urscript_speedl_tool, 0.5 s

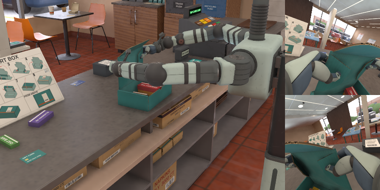R -28 516 1741, -43 34 -84, -89 1 46, 2, tips 11 26 104, 18 41 105, 4 41 103, -10 43 101. L -107 517 1585, 46 34 82, 87 0 -48, 29, tips 12 -22 103, 17 -62 105, 3 -64 105, -11 -64 102. Base. Camera 1654, -1 39 92, 100 2 0

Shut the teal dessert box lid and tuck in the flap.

speedl(in_tool([0.000, 0.000, 0.000, 0.00, 0.00, 0.00]), a=5) # right
rq_move(255) # right
set_thumb([0.003, 0.002, 0.000]) # right
set_index([0.000, 0.000, 0.000]) # right
set_middle([0.000, 0.000, 0.000]) # right
set_ring([0.000, 0.000, 0.000]) # right
speedl(in_tool([0.008, -0.004, 0.003, 0.00, 0.00, 0.00]), a=5) # left
rq_move(190) # left
set_thumb([-0.001, -0.006, 0.000]) # left
set_index([0.000, 0.006, 0.000]) # left
set_middle([0.000, 0.005, 0.000]) # left
set_ring([0.000, 0.008, 0.000]) # left
set_base([0.000, 0.000, 0.000])
